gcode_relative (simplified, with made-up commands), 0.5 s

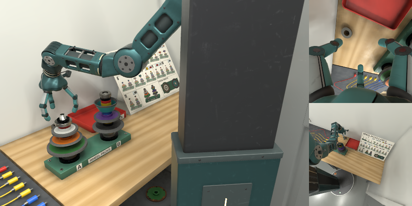R 296 503 105, 0 0 -100, -81 -59 0, 99, tips 0 -58 152, 50 29 152, -50 29 152. Base. Camera -628 197 541, 91 -6 -41, -7 -100 -1

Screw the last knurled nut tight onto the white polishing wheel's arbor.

G91 G1 X-0.1 Y-0.1 Z-35.0 A0.0 B0.0 C0.0 S99.1
